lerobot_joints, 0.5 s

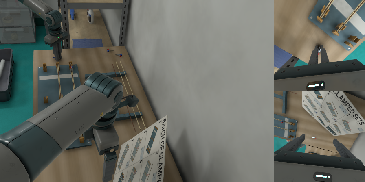R joints -7 97 -1 126 91 -80 37, 396 -493 303, 0 0 -100, 0 -100 0, 128. L joints 34 62 -69 112 -125 72 -2, 428 378 16, 0 0 -100, -79 -61 0, 11. Torso joints 863. Base. Camera 271 -829 917, 38 62 -69, 90 -41 14
{"right_j1.pos": -6.7, "right_j2.pos": 96.6, "right_j3.pos": -1.2, "right_j4.pos": 126.5, "right_j5.pos": 90.7, "right_j6.pos": -79.7, "right_j7.pos": 36.7, "right_grip.pos": 100, "left_j1.pos": 34.0, "left_j2.pos": 62.4, "left_j3.pos": -69.5, "left_j4.pos": 112.2, "left_j5.pos": -124.7, "left_j6.pos": 71.9, "left_j7.pos": -1.8, "left_grip.pos": 9, "t1.pos": 862.6, "forward.pos": 0.0, "left.pos": 0.0, "turn_left.pos": 0.0}

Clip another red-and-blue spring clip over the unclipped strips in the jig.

{"right_j1.pos": -6.9, "right_j2.pos": 96.7, "right_j3.pos": -1.0, "right_j4.pos": 126.5, "right_j5.pos": 90.7, "right_j6.pos": -79.7, "right_j7.pos": 36.7, "right_grip.pos": 100, "left_j1.pos": 33.5, "left_j2.pos": 62.4, "left_j3.pos": -69.5, "left_j4.pos": 111.7, "left_j5.pos": -125.1, "left_j6.pos": 70.8, "left_j7.pos": -2.0, "left_grip.pos": 24, "t1.pos": 862.6, "forward.pos": 0.1, "left.pos": -0.1, "turn_left.pos": 0.0}
